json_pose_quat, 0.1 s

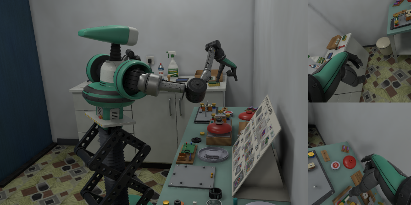R 606 -257 250, -5 4 -100, 97 -25 -6, 71, tips 15 -12 123, 15 106 123, 6 43 74, -10 40 66, -22 39 60. L 431 365 193, 0 0 -100, -100 9 0, 30, tips 15 -24 125, 24 -69 126, 6 -69 125, -10 -41 66, -21 -39 59. Base. Camera -628 -1562 648, 48 83 -28, 86 -51 -7
{"right": {"position": [0.606, -0.257, 0.250], "rotation": [0.032, -0.791, -0.611, 0.007], "gripper": 0.071, "thumb": [0.015, -0.012, 0.123], "index": [0.015, 0.106, 0.123], "middle": [0.006, 0.043, 0.074], "ring": [-0.010, 0.040, 0.066], "little": [-0.022, 0.039, 0.060]}, "left": {"position": [0.431, 0.365, 0.193], "rotation": [0.002, -0.674, 0.739, 0.001], "gripper": 0.030, "thumb": [0.015, -0.024, 0.125], "index": [0.024, -0.069, 0.126], "middle": [0.006, -0.069, 0.125], "ring": [-0.010, -0.041, 0.066], "little": [-0.021, -0.039, 0.059]}, "base": [0.000, 0.000, 0.000]}

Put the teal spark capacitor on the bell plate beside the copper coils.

{"right": {"position": [0.575, -0.297, 0.280], "rotation": [0.023, -0.744, -0.668, 0.005], "index": [0.016, 0.106, 0.124]}, "left": {"position": [0.431, 0.365, 0.192], "middle": [0.006, -0.069, 0.126], "ring": [-0.010, -0.041, 0.065]}}
